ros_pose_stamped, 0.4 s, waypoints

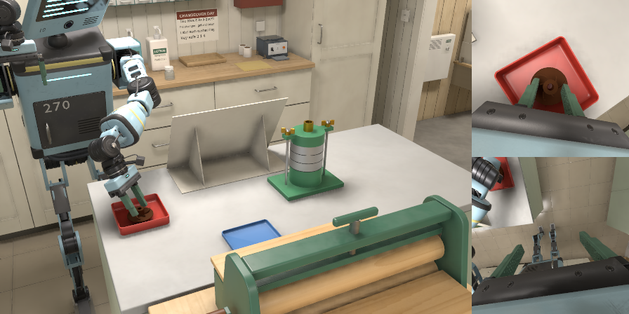R 402 -160 397, 0 0 -100, 0 -100 0, 110. L 666 67 37, 33 29 -90, 67 -74 1, 44. Base. Camera 1840 -217 794, -79 42 -45, 48 88 -2
right_pose: {position: {x: 0.4023, y: -0.1600, z: 0.3973}, orientation: {x: -1.000, y: 0.001, z: 0.000, w: 0.002}}
right_gripper: {position: 0.1100}
left_pose: {position: {x: 0.6655, y: 0.0669, z: 0.0369}, orientation: {x: -0.909, y: -0.350, z: -0.212, w: 0.078}}
left_gripper: {position: 0.0445}
base: {forward: 0.0000, left: 0.0000, turn_left: 0.000}

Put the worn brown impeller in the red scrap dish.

right_pose: {position: {x: 0.4023, y: -0.1600, z: 0.3976}, orientation: {x: -1.000, y: 0.001, z: 0.000, w: 0.001}}
left_pose: {position: {x: 0.6651, y: 0.0667, z: 0.0633}, orientation: {x: -0.909, y: -0.351, z: -0.210, w: 0.077}}
left_gripper: {position: 0.0845}
base: {forward: 0.0000, left: -0.0001, turn_left: 0.000}
